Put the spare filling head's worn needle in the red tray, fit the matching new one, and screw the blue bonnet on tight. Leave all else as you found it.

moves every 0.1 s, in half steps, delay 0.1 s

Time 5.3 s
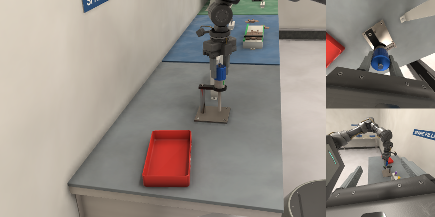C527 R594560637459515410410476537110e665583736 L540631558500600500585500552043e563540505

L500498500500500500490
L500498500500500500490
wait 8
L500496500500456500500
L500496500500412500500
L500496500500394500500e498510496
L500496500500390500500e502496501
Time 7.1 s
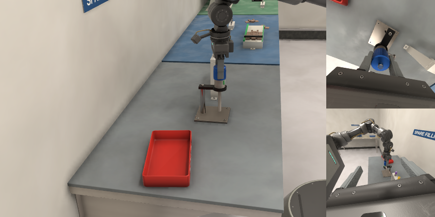C527 R594560637459515410410476537110e664583736 L540631558500600500482500598043e563541505

L502496501500392500500e499504497
L502496501500394500500e502494501
L502496501500394500500
L501496503500392500500e502496501
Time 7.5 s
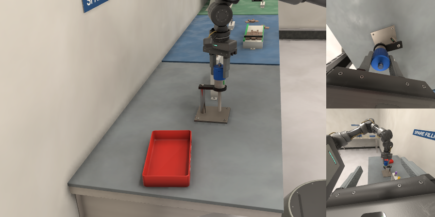C527 R594560637459515410410476537110e664583736 L540631558500600500423500564043e563542505

L501496503500392500500e503490502
L501498503500392500500
L501496503500394500500e500498500
L499496502500394500500e503492499
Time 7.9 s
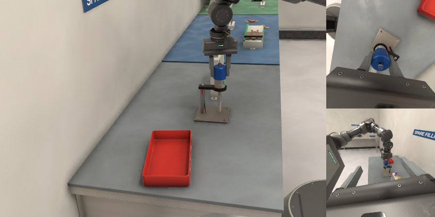C527 R594560637459515410410476537110e664583736 L540631558500600500401500489043e563542505

L499496502500392500500
L499496502500392500500e498510496
L499496502500392500500e502496501
L499496502500406500510
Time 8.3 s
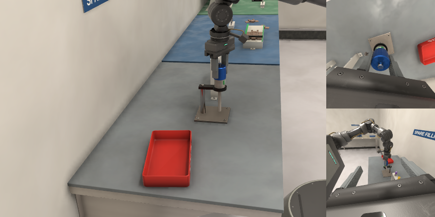C527 R594560637459515410410476537110e664583736 L540631558500600500446500416043e563542504

L499498502500482500500e503490502
L499498502500564500500
L500498500500604500500
L501500498500614500500e507480507
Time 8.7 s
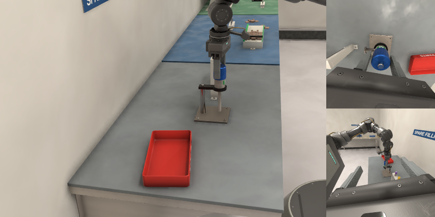C527 R594560637459515410410476537110e664583736 L540630558500600500442500418053e564540505

L501500498500614500500
L501500498500612500500
L500498500500612500500e508480510
L500500500500614500500
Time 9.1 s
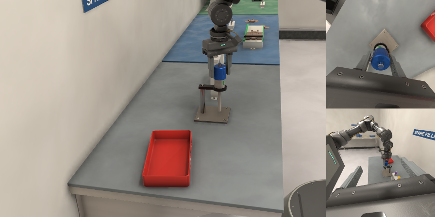C527 R594560637459515410410476537110e664583736 L540630558500600500401500487053e565536507

L500500500500614500500
L500500500500612500500e500498500
L500500500500612500500
L500500500500614500500e498504496
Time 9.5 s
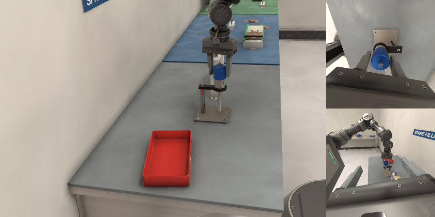C527 R594560637459515410410476537110e664583736 L540630558500600500418500557053e566534508

L500500500500614500500
L501500498500612500500e501500498
L500498500502612501500
L500498500500612500500e501498498
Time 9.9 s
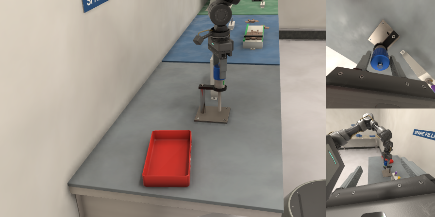C527 R594560637459515410410476537110e665583736 L540630558500600500487500599053e566534508

L500500500500612500500e497506498
L500500500500614500500
L500500500500612500500e501500498
L500500500500612500500
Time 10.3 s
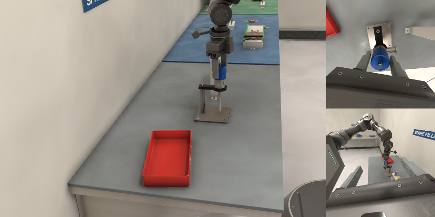C527 R594560637459515410410476537110e664583736 L540630558500600500572500569053e566534508

L501500498500612500500e501498498
L501498498500612500500e498504496
L500500500500612500500
L498502499500614500500e500500500
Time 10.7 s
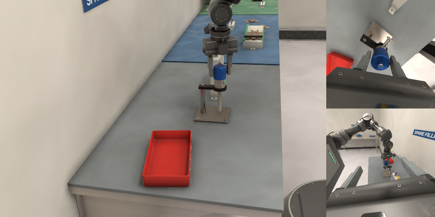C527 R594560637459515410410476537110e664583736 L540630558500600500600500504053e566534508

L500500500500614500500
L500500500500612500500
L500498500500612500500
L500498500500596500460
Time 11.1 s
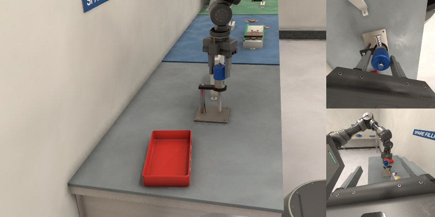C527 R594560637459515410410476537110e664583736 L540631558500600500570500428053e566533509

L502498501500520500460
L501500498500438500460
L500500500500396500460
L500500500500386500490
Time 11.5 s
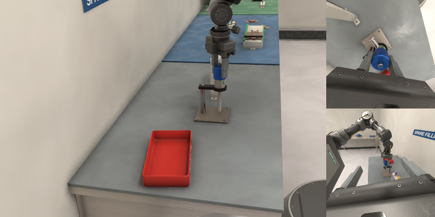C527 R594560637459515410410476537110e664583736 L540630558500600499564500423044e566533508

L500500500502386501490
L500500500502386501490
L500500500502386501500
L500500500502388501500
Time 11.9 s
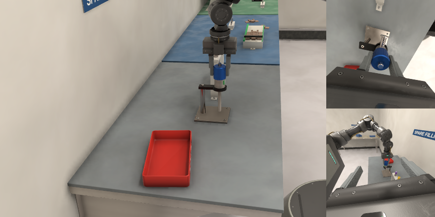C527 R594560637459515410410476537110e664583736 L540630558500600500600500496044e564538506

L500500500502388501500
L500500500502386501500e496514492
L500500500500386500500
L500500500500388500500e500500500
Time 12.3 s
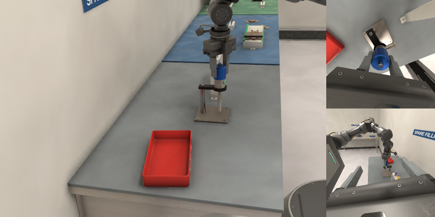C527 R594560637459515410410476537110e664583736 L540630558500600500570500572044e563541505

L500500500500388500500
L500500500500386500500e500500500
L500500500500388500500e502492504
L502500501500390500500
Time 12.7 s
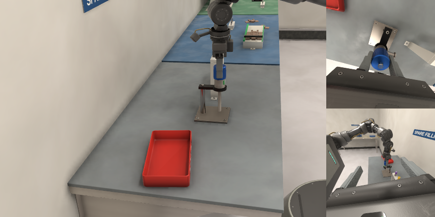C527 R594560637459515410410476537110e664583736 L540630558500600500494500600044e563541505

L502500501500386500500e498506499
L502500501500388500500e502494504
L502500501500388500500
L502500501500386500500e499502502
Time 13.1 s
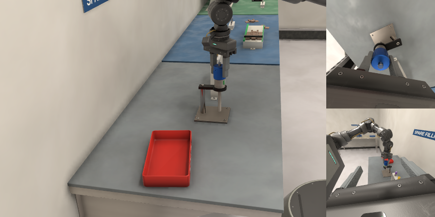C527 R594560637459515410410476537110e664583736 L540630558500600500422500563044e563541504

L502500501500388500500e501496503
L501500503500388500500
L501500503500388500500e499502502
L499500502500388500500e502496504
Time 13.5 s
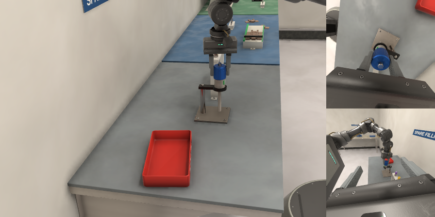C527 R594560637459515410410476537110e665583736 L540630558500600500400500496044e563541504

L499500502500386500500
L499500502500386500500e499502502
L499500502500388500500e501494503
L499500502500396500500
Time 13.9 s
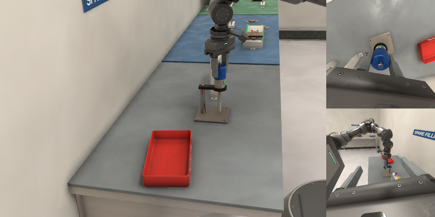C527 R594560637459515410410476537110e664583736 L540630558500600500436500423044e563541504

L499500502500434500500
hold
L499500502500496500500
hold
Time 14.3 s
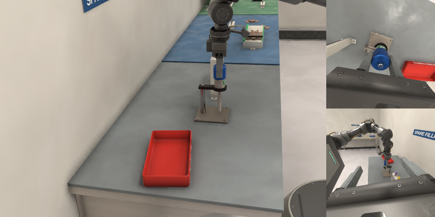C527 R594560637459515410410476537110e665583736 L540630558500600500481500402044e563542504

hold
L499500502500548500510e505488503
L499500502500594500509
L500500500500612500500
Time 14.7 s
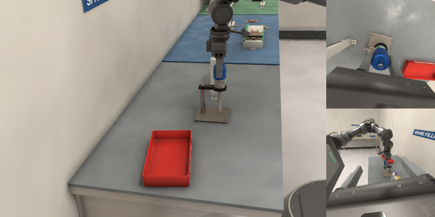C527 R594560637459515410410476537110e664583736 L540630558500600500460500408053e563540505

L500500500500614500500e507480507
L501500498500612500500
L501498498500612500500
L500498500500612500500e508480510
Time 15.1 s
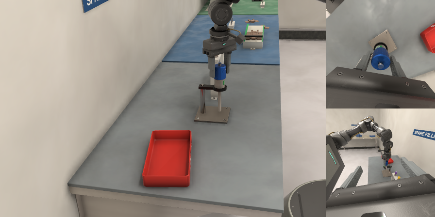C527 R594560637459515410410476537110e664583736 L540630558500600500405500468053e565537506

L500500500500612500500
L500500500499612502500
L500500500499610502500e501496503
L500500500500612500500
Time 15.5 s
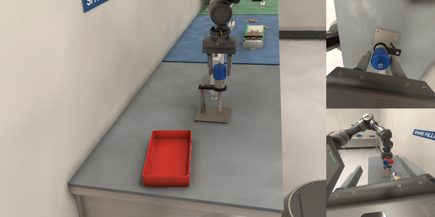C527 R594560637459515410410476537110e664583736 L540630558500600500408500539053e566534508

L498500499500612500500e500500500
L500500500500612500500
L500500500500612500500e500500500
L500500500500612500500e498506496
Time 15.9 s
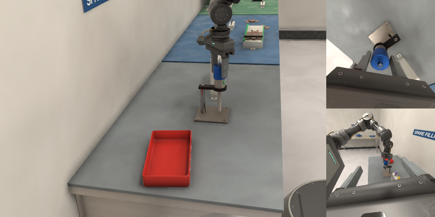C527 R594560637459515410410476537110e664583736 L540630558500600500477500597053e566533508

L501500498500614500500
L501500498500614500500e500498500
L500498500500612500500e500500500
L500500500500612500500
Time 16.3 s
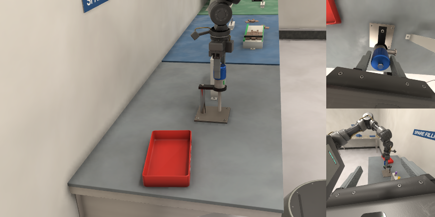C527 R594560637459515410410476537110e664583736 L540630558500600500557500582053e566534508

L500500500500612500500e498504499
L500498500500614500500
L500500500500614500500e500500500
L501500498500612500500
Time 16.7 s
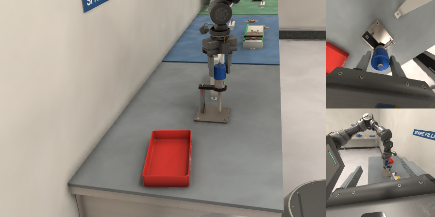C527 R594560637459515410410476537110e664583736 L540630558500600500599500514053e566533508

L500500500500612500500e501498498
L500500500500612500500e498506496
L500500500500612500500
L500500500500612500500
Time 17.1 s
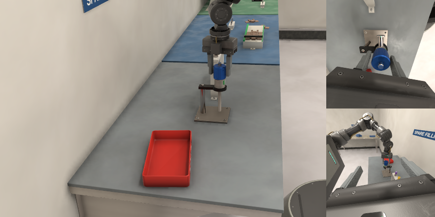C527 R594560637459515410410476537110e664583736 L540630558500600500583500444053e566534508

L500500500500598500460
L500498500500520500460
L500498500500436500460
L501498503500394500490
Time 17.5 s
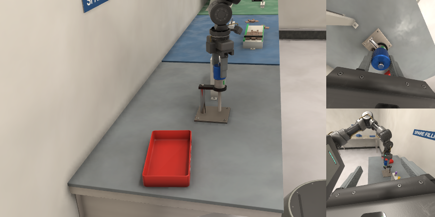C527 R594560637459515410410476537110e664583736 L540630558500600500547500412044e566533508

L501498503502386501490
L499498502502386501490
L499498502500386500500e493516493
L499500502500384500500
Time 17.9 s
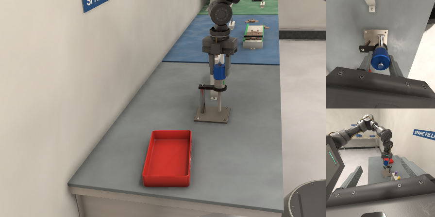C527 R594560637459515410410476537110e664583736 L540630558500600500597500474043e565537506

L499500502502384501500
L499500502500386500500
L499500502500386500500e496514495
L499500502500388500500
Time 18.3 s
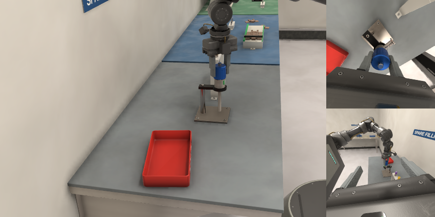C527 R594560637459515410410476537110e664583736 L540630558500600500583500555043e563541505

L499498502500388500500e502496501
L499500502500386500500
L499500502499388502500e501496503
L499500502500386500500e502494501
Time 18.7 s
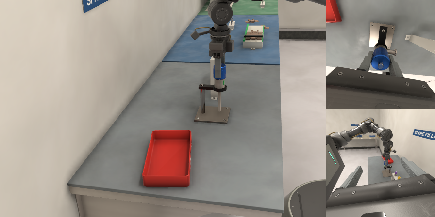C527 R594560637459515410410476537110e664583736 L540630558500600500526500597043e563541505

L499500502500386500500
L499500502500388500500e502496501
L499500502500388500500
L500500500500388500500e498504499
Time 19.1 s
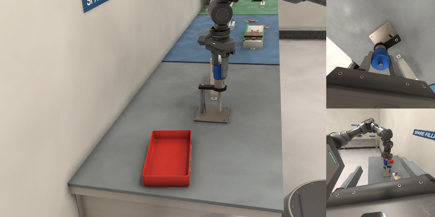C527 R594560637459515410410476537110e664583736 L540630558500600500437500578043e563541505

L500500500500388500500e501496503
L500500500500386500500
L500500500500386500500e499502502
L500500500500388500500e503492507
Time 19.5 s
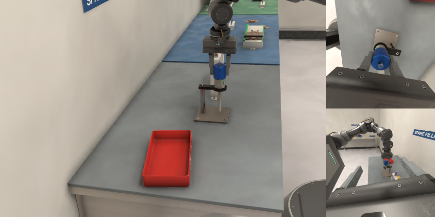C527 R594560637459515410410476537110e665583736 L540630558500600500401500516043e563541504

L500500500500388500500
L500500500500386500500e498506499
L500500500500386500500e501496503
L500500500500388500500
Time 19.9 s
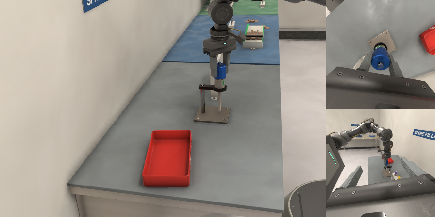C527 R594560637459515410410476537110e664583736 L540630558500600500422500438043e563541504

L500500500500394500500e497510498
L500500500500434500500
L500500500500474500500
hold
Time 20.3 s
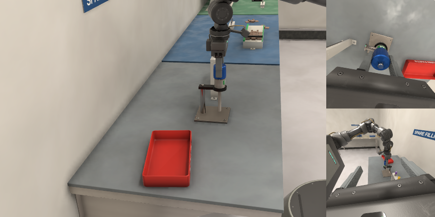C527 R594560637459515410410476537110e664583736 L540629558500600500480500402043e563542504

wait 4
L502502501
hold
hold
L500500500
hold
hold
hold
L500500500500546500510
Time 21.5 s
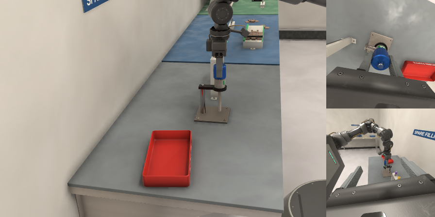C527 R594560637459515410410476537110e664583736 L540629558500600500482500402043e563542504

L500502500500594500509
L500502500500612500500e506482506
L500500500500612500500
L502498501500612500500
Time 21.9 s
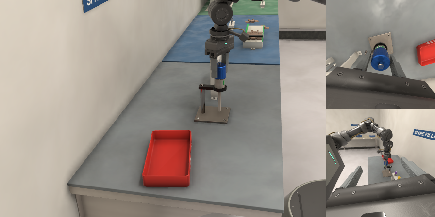C527 R594560637459515410410476537110e665583736 L540630558500600500420500440052e564539505

L502500501500614500500e508480510
L500500500500614500500
L500500500500612500500
L501500498500612500500e508480510
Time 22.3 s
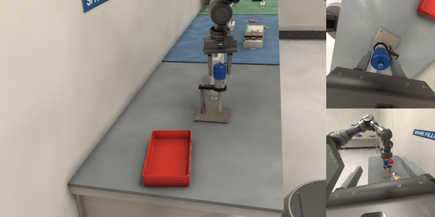C527 R594560637459515410410476537110e664583736 L540630558500600500400500509052e565536506

L500500500500612500500e506488506
L500498500499612502500
L500500500500612500500
L500500500500614500500e498504496
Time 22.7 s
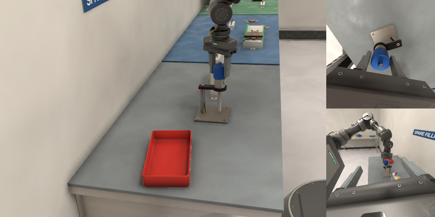C527 R594560637459515410410476537110e664583736 L540630558500600500448500585052e567533508

L500500500500614500500
L499500497500612500500e498504496
L500500500500612500500
L500500500500612500500
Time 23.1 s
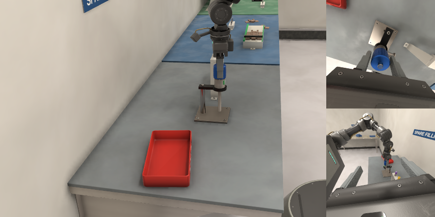C527 R594560637459515410410476537110e664583736 L540630558500600500528500596052e566533508

L500500500500612500500e499504497
L500498500500612500500
L500500500500614500500e498504496
L500500500500612500500
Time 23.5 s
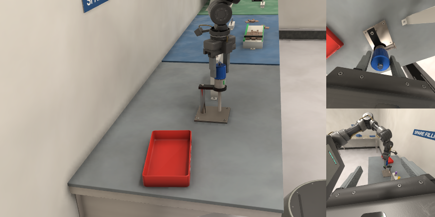C527 R594560637459515410410476537110e664583736 L540630558500600500590500544052e566533508

L501500498500612500500e499500497
L501500498500612500500e499506494
L500500500500614500500
L500500500500614500500e500500500
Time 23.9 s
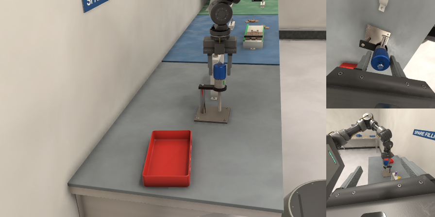C527 R594560637459515410410476537110e664583736 L540630558500600500596500473052e566534508

L500498500500612500500
L500500500500612500500
L500500500500596500460
L500498500500520500460
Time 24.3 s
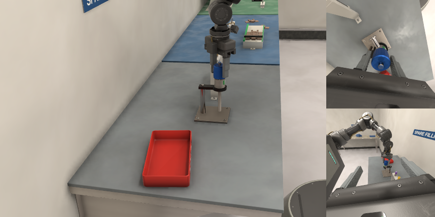C527 R594560637459515410410476537110e664583736 L540630558500600500539500408052e567532509

L500500500500438500460
L499500502500394500460
L500500500500386500490
L500500500500386500490
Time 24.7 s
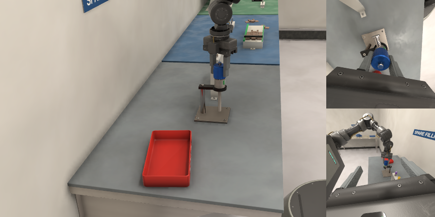C527 R594560637459515410410476537110e664583736 L540630558500600500578500438043e566534508

L499500502500386500490
L499500502502386501500
L499500502502388501500
L499500502500386500500
